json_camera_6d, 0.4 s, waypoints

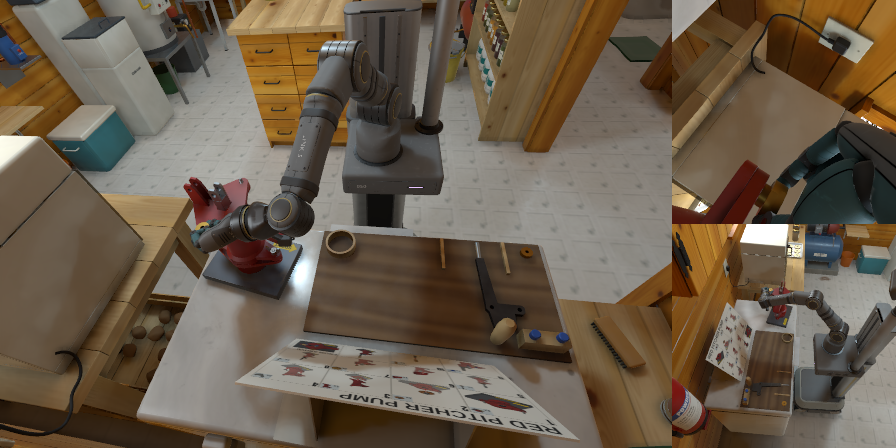R -265 10 632, -64 -26 72, -70 60 -40, 10, tips 13 23 104, 13 54 105, 6 37 53. Base. Camera 722, -9 -63 -78
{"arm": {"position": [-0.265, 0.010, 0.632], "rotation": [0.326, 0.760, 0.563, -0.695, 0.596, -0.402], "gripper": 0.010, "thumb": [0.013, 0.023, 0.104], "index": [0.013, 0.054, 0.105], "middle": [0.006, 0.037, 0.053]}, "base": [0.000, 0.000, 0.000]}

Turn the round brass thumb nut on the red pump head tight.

{"arm": {"position": [-0.263, 0.012, 0.630], "rotation": [0.267, 0.800, 0.537, -0.831, 0.473, -0.291], "gripper": 0.000, "thumb": [0.017, 0.054, 0.090], "index": [0.019, 0.022, 0.089], "middle": [0.006, 0.037, 0.053]}, "base": [0.000, 0.000, 0.000]}
